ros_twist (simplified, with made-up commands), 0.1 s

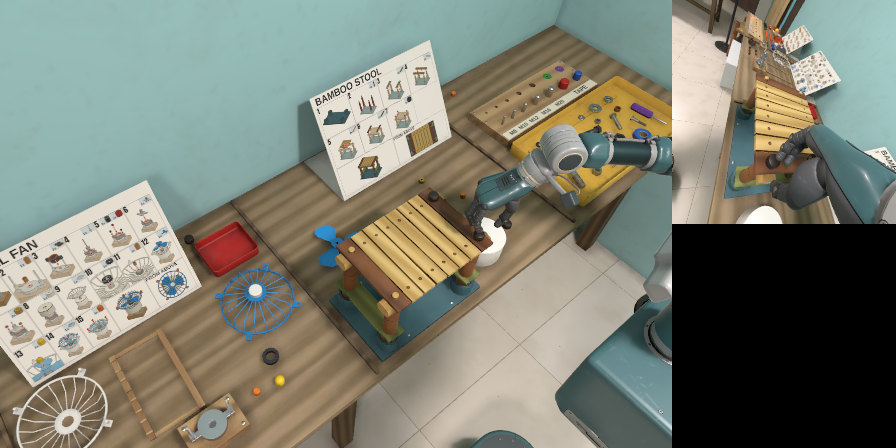R 439 -116 251, 0 0 -100, 49 87 0, 27, tips 15 26 124, 24 67 125, 6 68 125, -10 40 66, -21 39 60. Base. Camera 77 578 1181, 48 -37 -80, -61 -79 0

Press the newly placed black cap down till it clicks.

twist: {linear: {x: -0.001, y: 0.001, z: -0.006}, angular: {x: 0.00, y: 0.00, z: 0.00}}
gripper: {position: 0.027}
thumb: {thumb_x: 0.000, thumb_y: 0.000, thumb_z: 0.000}
index: {index_x: 0.000, index_y: 0.000, index_z: 0.000}
middle: {middle_x: 0.000, middle_y: 0.000, middle_z: 0.000}
ring: {ring_x: 0.000, ring_y: 0.000, ring_z: 0.000}
little: {little_x: 0.000, little_y: 0.000, little_z: 0.000}
cmd_vel: {linear: {x: 0.000, y: 0.000}, angular: {z: 0.00}}
